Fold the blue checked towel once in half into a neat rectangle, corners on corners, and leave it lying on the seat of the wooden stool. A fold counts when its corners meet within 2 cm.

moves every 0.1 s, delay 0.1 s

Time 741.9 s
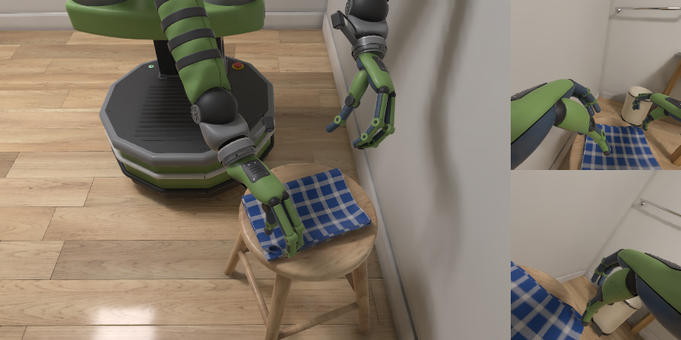C548 R509643340521591464546458422061t515503645i523579644m506579644e446545444 L541619384457577452443518580060t515497645i523422644m506422644e557498472

R502517491
R502515494
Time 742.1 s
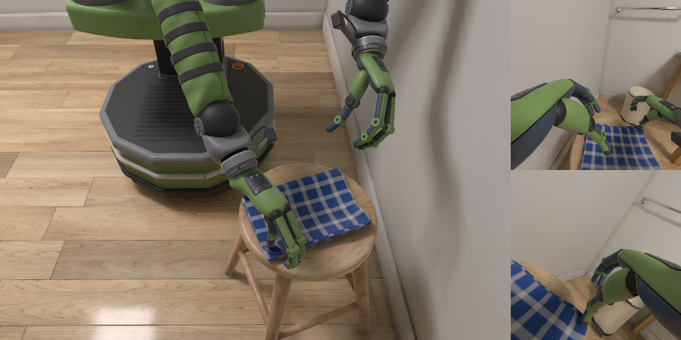C548 R510647338521591464546458422061t515503645i523579644m506579644e446550442 L541619384457577452443518580060t515497645i523422644m506422644e557498472

R501513496
hold
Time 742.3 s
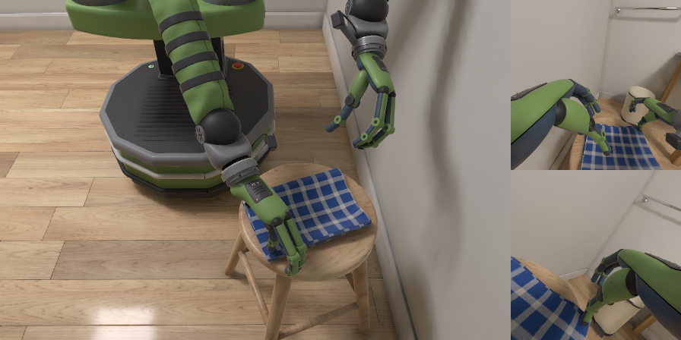C548 R510650337521591464546458422061t515503645i523579644m506579644e446554442 L541619384457577453443518580060t515497645i523422644m506422644e557498472

R499503499
R499495500
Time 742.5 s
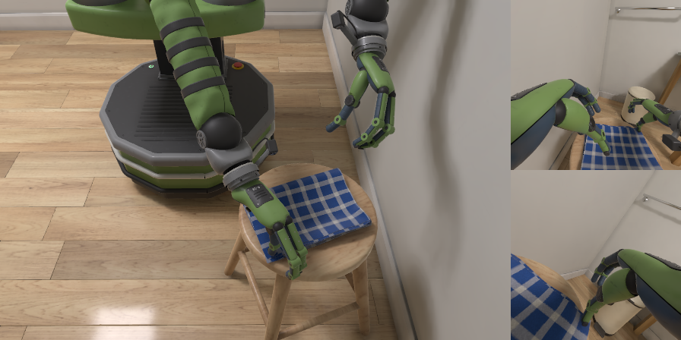C548 R511652336521591464546458422061t515503645i523579644m506579644e446556441 L541619384457577453443518581060t515497645i523422644m506422644e557498472

R499487501t500501500
R498474504
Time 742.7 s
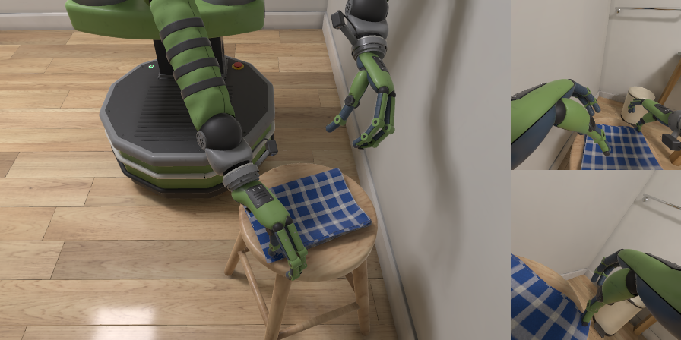C548 R511652336521591464546458422061t515503645i523579644m506579644e445556441 L541619384457577453443518581060t515497645i523422644m506422644e557498472

R496462509
R493453519
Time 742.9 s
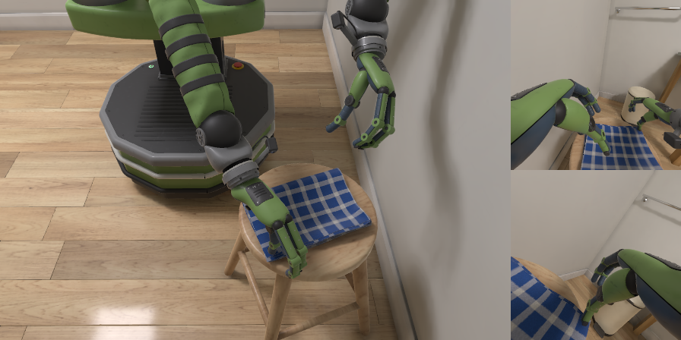C548 R510649336521591464546458422060t515504645i523579644m506579644e445554441 L541619384457577453443518581060t515497645i523422644m506422644e557498472

R489450529t500499500
R485452540
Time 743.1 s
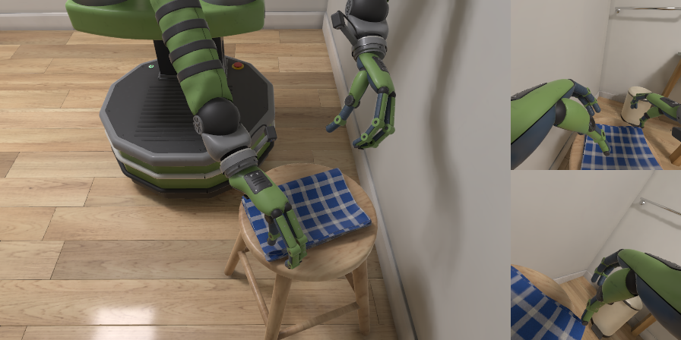C548 R510642338522591464546458422060t515504645i523579644m506579644e445546443 L541619384457577453443518581060t515497645i523422644m506422644e557498472

R482456548
R481462553e501439536
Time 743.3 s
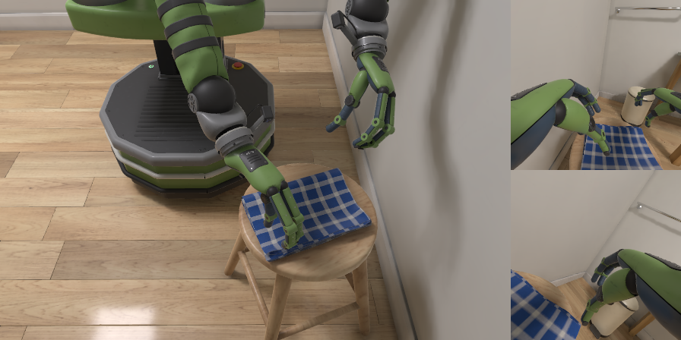C548 R508634343522590463546457422060t515503645i523579644m506579644e445535447 L541619384457577453444518581060t515497645i523422644m506422644e557498472

R480468552
R482475546
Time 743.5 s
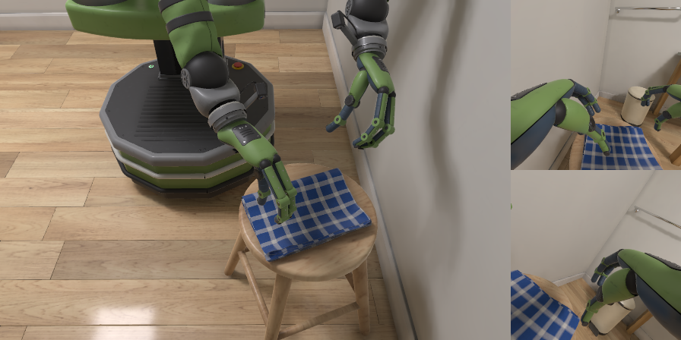C548 R505628351522590463546457422061t515503645i523579644m506579644e445524452 L541619384457577453444518581060t515497645i523422644m506422644e557498472

R485482537
R491489525
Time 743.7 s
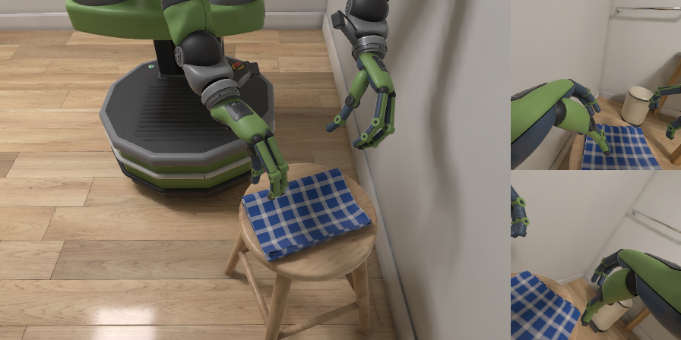C548 R502624359522590463546457422061t515503645i523579644m506579644e445516458 L541619384457577453444518581060t515497645i523422644m506422644e557498472

hold
R498497505
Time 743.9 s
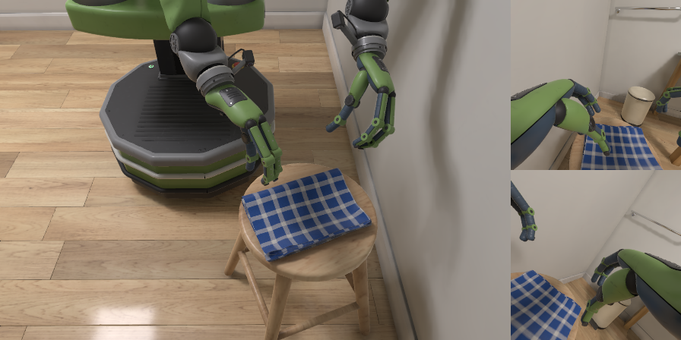C548 R500621364522590463546457422061t515503645i523579644m506579644e445512461 L541619384457577453443518581060t515497645i523422644m506422644e557498472

hold
hold
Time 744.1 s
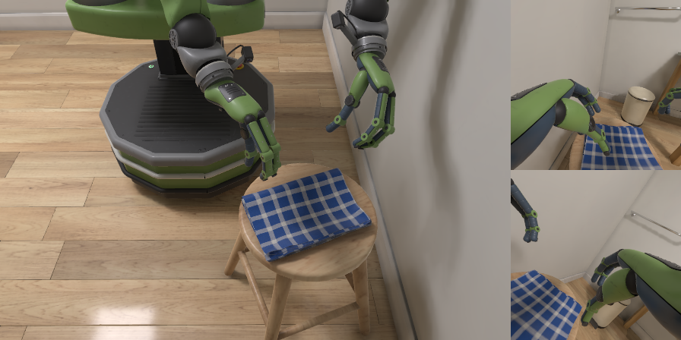C548 R499621365522590463546457422061t515503645i523579644m506579644e444511462 L541619384457577453443518581060t515497645i523422644m506422644e557498472

hold
hold
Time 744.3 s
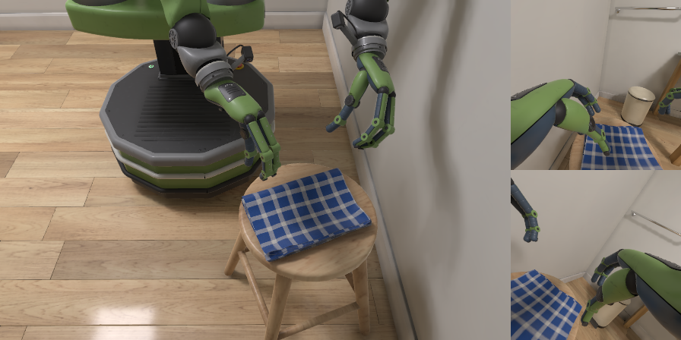C548 R499621366522591464546458422061t515503645i523579644m506579644e444511462 L541619384457577453443518581060t515497645i523422644m506422644e557498472

hold
hold
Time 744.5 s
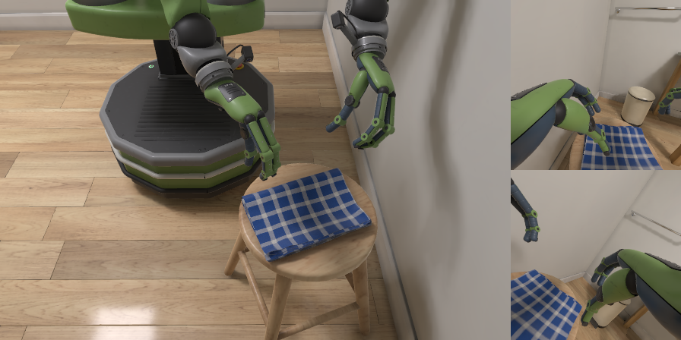C548 R499621366522591464546458422061t515503645i523579644m506579644e444511462 L541619384457577453443518581060t515497645i523422644m506422644e557498472

hold
hold
